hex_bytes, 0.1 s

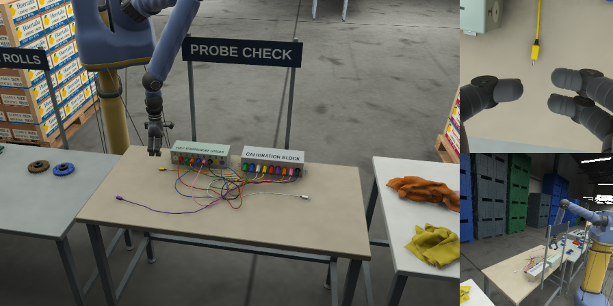R -348 1011 1606, -4 100 0, -6 -1 -100, 26, tips 0 -25 159, 15 24 161, -15 23 160. Base. Camera 1123, 0 54 84, 100 0 0

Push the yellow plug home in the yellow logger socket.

86D7FA8317FD7FF78ED3F800800800800800800800800800800800800
